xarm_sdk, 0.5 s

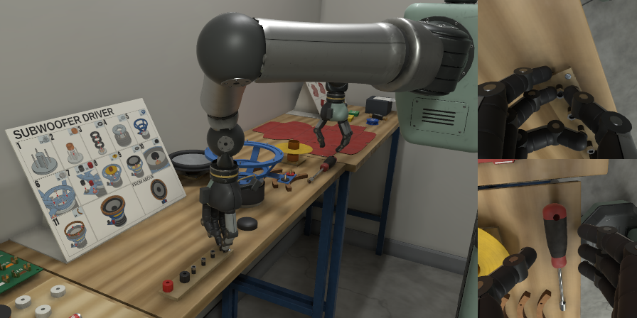R 401 -406 930, -1 1 -100, -100 2 1, 44, tips 0 -32 145, 23 30 147, 0 30 147, -23 30 146. L 431 284 882, 2 -1 -100, -86 51 -2, 6, tips 0 16 149, 23 -15 146, 0 -8 147, -23 20 108. Base. Camera -15 1076 1380, 43 -84 -32, -88 -47 3
right.set_servo_cartesian([400.5, -406.4, 930.4, 179.2, 0.3, -91.3])
right.set_gripper_position(294)
right.move_thumb(0.0, -31.6, 144.9)
right.move_index(23.0, 29.5, 146.7)
right.move_middle(0.0, 29.8, 146.9)
right.move_ring(-23.0, 29.9, 146.4)
left.set_servo_cartesian([430.6, 283.6, 882.1, -178.6, 0.4, -120.8])
left.set_gripper_position(38)
left.move_thumb(0.0, 15.7, 148.6)
left.move_index(23.0, -14.7, 146.4)
left.move_middle(0.0, -7.7, 146.6)
left.move_ring(-23.0, 20.3, 108.5)
base.move(0.0, 0.0, 0.0)

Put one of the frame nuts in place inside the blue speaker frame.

right.set_servo_cartesian([400.5, -406.2, 930.5, 179.2, 0.3, -91.3])
right.set_gripper_position(298)
right.move_thumb(0.0, -32.2, 145.2)
right.move_index(23.0, 29.3, 146.7)
right.move_middle(0.0, 29.6, 146.8)
right.move_ring(-23.0, 29.5, 146.7)
left.set_servo_cartesian([439.4, 265.1, 936.4, -178.6, 0.4, -122.3])
left.set_gripper_position(0)
left.move_thumb(0.0, 10.1, 140.8)
left.move_index(23.0, -14.6, 146.2)
left.move_middle(0.0, -11.6, 146.5)
left.move_ring(-23.0, 20.5, 108.7)
base.move(0.0, -0.1, 0.0)
